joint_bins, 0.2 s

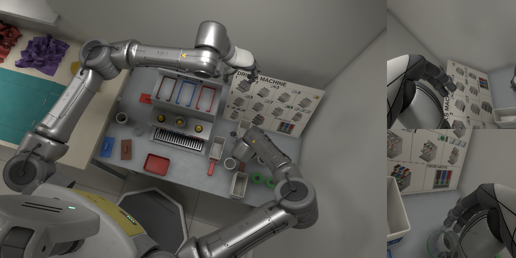R joints 87 50 -115 90 -128 56 -65, 660 -289 139, 0 0 -100, 83 -56 0, 39, tips 14 23 134, 26 77 135, 6 78 135, -11 47 60. L joints 93 30 -60 83 80 -70 24, 715 -95 519, 0 0 -100, -65 76 0, 67, tips 12 -9 134, 26 -92 136, 7 -93 135, -11 -44 71. Torso joints 785. Base. Camera 258 -215 1271, 27 19 -94, 56 -83 0

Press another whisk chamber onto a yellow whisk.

135 117 134 137 135 148 140 60 128 128 128 128 128 128 128 128 128 128 128 128 128 128 128 128 128 128 128 164 128 128 128 128 128 128 128 128 128 128 128 128 128 128 128 128
